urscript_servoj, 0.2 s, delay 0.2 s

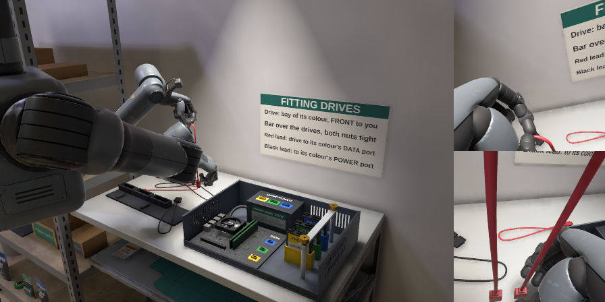R joints 67 -6 -79 57 34 -66 115, 571 254 108, -5 39 -92, 92 -34 -20, 26, tips 17 25 123, 25 68 124, 6 68 124, -13 40 67. L joints 16 28 -7 126 7 -99 63, 565 285 301, 25 -20 -95, -77 -63 -7, 0, tips 17 -38 107, 24 -50 109, 6 -45 65, -13 -42 58. Torso joints 712. Base. Camera 10 -790 636, 51 79 -34, 83 -55 -3
servoj([1.1655, -0.1111, -1.3759, 0.9901, 0.5911, -1.1597, 2.0103]) # right
rq_move(185) # right
set_thumb([0.017, 0.025, 0.123]) # right
set_index([0.025, 0.068, 0.124]) # right
set_middle([0.006, 0.068, 0.124]) # right
set_ring([-0.013, 0.040, 0.067]) # right
servoj([0.2826, 0.4863, -0.1199, 2.1970, 0.1140, -1.7330, 1.1033]) # left
rq_move(255) # left
set_thumb([0.017, -0.038, 0.107]) # left
set_index([0.024, -0.050, 0.109]) # left
set_middle([0.006, -0.045, 0.065]) # left
set_ring([-0.013, -0.042, 0.058]) # left
set_torso([0.712])
set_base([0.000, 0.000, 0.0000])

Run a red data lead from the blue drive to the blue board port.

servoj([1.1781, -0.1179, -1.3930, 0.9779, 0.6059, -1.1428, 2.0151]) # right
set_middle([0.006, 0.069, 0.124]) # right
servoj([0.2799, 0.4861, -0.1190, 2.1967, 0.1143, -1.7295, 1.1028]) # left
set_thumb([0.018, -0.041, 0.106]) # left
set_index([0.024, -0.047, 0.107]) # left
set_middle([0.006, -0.044, 0.065]) # left
set_ring([-0.013, -0.041, 0.058]) # left
set_torso([0.713])
set_base([0.000, 0.000, -0.0001])
